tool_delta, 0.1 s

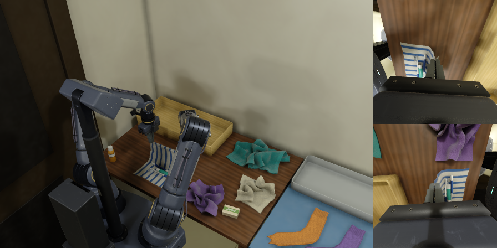R -46 1240 1311, 0 100 0, -57 0 -82, 2. L -238 1249 1443, 0 100 -1, 57 1 82, 2. Base. Camera 1376, -3 63 78, 100 5 0

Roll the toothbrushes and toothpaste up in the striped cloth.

R501480508500500500498 L499518508500500500499 B500500500
